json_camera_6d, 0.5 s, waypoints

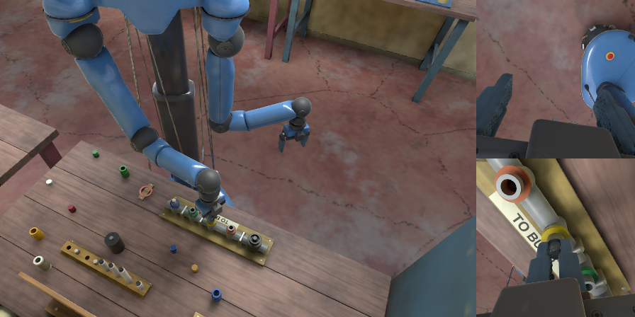R -97 206 1151, -3 62 79, -75 50 -43, 12. L 232 -56 1392, -3 62 79, -95 24 -22, 94. Base. Camera 1135, 3 -61 -79
{"right": {"position": [-0.097, 0.206, 1.151], "rotation": [0.658, 0.607, -0.445, -0.752, 0.503, -0.426], "gripper": 0.012}, "left": {"position": [0.232, -0.056, 1.392], "rotation": [0.323, 0.750, -0.577, -0.946, 0.238, -0.221], "gripper": 0.094}, "base": [0.000, 0.000, 0.000]}

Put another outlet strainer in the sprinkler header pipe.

{"right": {"position": [-0.097, 0.209, 1.156], "rotation": [0.649, 0.607, -0.459, -0.760, 0.497, -0.418], "gripper": 0.051}, "left": {"position": [0.232, -0.056, 1.392], "rotation": [0.323, 0.750, -0.577, -0.946, 0.238, -0.221], "gripper": 0.094}, "base": [0.000, 0.001, 0.000]}
